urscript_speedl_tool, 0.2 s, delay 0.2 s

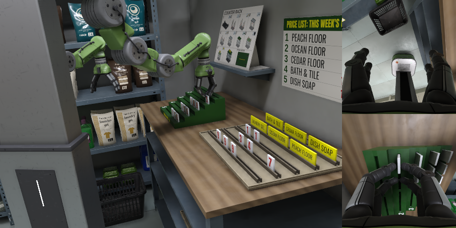R 143 363 1393, 1 100 -1, -97 0 -26, 9, tips 19 -13 147, 18 12 147, -18 9 146, -18 -10 146. L -410 336 1595, 0 100 0, 98 0 -19, 126, tips 18 74 147, 18 -74 147, -18 -74 147, -18 74 147. Base. Camera 503, -3 31 95, 100 9 0

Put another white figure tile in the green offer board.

speedl(in_tool([0.201, 0.042, -0.008, -0.02, -0.04, 0.04]), a=5) # right
rq_move(221) # right
set_thumb([0.000, 0.000, 0.000]) # right
set_index([0.000, 0.000, 0.000]) # right
set_middle([0.000, 0.006, 0.005]) # right
set_ring([0.000, -0.008, 0.005]) # right
speedl(in_tool([0.000, 0.000, 0.000, 0.00, 0.00, 0.00]), a=5) # left
rq_move(0) # left
set_thumb([0.000, 0.000, 0.000]) # left
set_index([0.000, 0.000, 0.000]) # left
set_middle([0.000, 0.000, 0.000]) # left
set_ring([0.000, 0.000, 0.000]) # left
set_base([0.000, 0.000, 0.00])
